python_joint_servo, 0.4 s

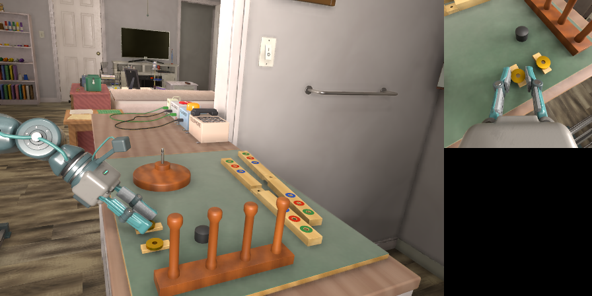R joints 10 81 22 34 -25 -32 -148, 715 -166 37, 71 -35 -61, -44 -90 0, 28. Torso joints 616. Camera 623 -685 353, 40 86 -31, 91 -40 7
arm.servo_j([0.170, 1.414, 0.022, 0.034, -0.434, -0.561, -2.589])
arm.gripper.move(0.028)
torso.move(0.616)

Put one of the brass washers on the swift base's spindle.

arm.servo_j([0.094, 1.517, 0.023, 0.036, -0.459, -0.686, -2.548])
arm.gripper.move(0.000)
